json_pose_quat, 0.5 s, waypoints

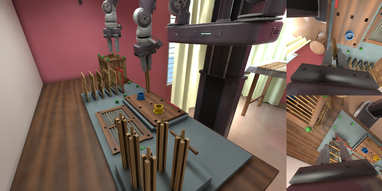R 371 -411 1047, 0 0 -100, -71 71 0, 34. L 305 -129 978, -17 -16 -97, 99 -1 -17, 18. Base. Camera 650 434 1137, -45 -79 -43, -86 51 -3
{"right": {"position": [0.371, -0.411, 1.047], "rotation": [0.001, -0.382, 0.924, 0.000], "gripper": 0.034}, "left": {"position": [0.305, -0.129, 0.978], "rotation": [0.003, -0.702, -0.702, 0.118], "gripper": 0.018}, "base": [0.000, 0.000, 0.000]}

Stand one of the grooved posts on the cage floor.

{"right": {"position": [0.370, -0.412, 1.046]}, "left": {"position": [0.279, -0.157, 0.976], "rotation": [0.002, -0.705, -0.709, 0.009], "gripper": 0.000}}
